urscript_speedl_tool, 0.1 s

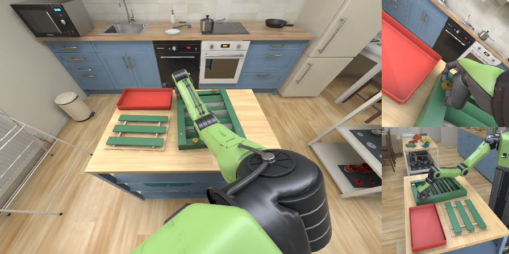R -73 532 668, 0 100 0, -9 0 100, 4, tips 7 33 106, 28 60 108, 7 44 71, -10 41 64. Base. Head -35 52. Camera 585, 0 79 62, 100 0 0

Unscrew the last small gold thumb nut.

speedl(in_tool([0.000, 0.000, 0.000, 0.00, 0.00, 0.00]), a=5)
rq_move(238)
set_thumb([-0.020, -0.022, -0.002])
set_index([0.019, 0.023, -0.001])
set_middle([0.000, 0.000, 0.000])
set_ring([0.000, 0.000, 0.000])
set_base([0.000, 0.000, 0.00])
set_head([0.00, 0.00])
